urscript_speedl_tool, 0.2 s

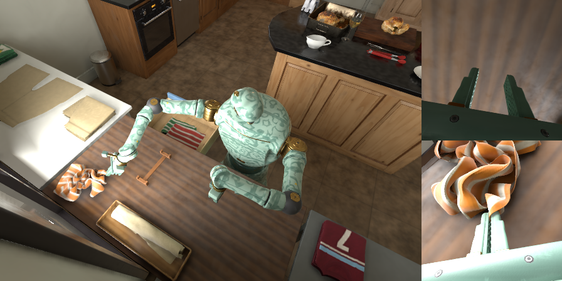R -539 1088 551, -68 70 -22, -30 0 95, 2. L 56 1010 393, 0 100 -1, -56 -1 -83, 39. Base. Camera 1920, 1 81 58, 100 -2 0

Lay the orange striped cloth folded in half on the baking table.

speedl(in_tool([0.098, 0.027, -0.094, 0.00, 0.00, 0.00]), a=5) # right
rq_move(250) # right
speedl(in_tool([0.000, 0.000, 0.000, 0.00, 0.00, 0.00]), a=5) # left
rq_move(166) # left
set_base([0.000, 0.000, 0.00])
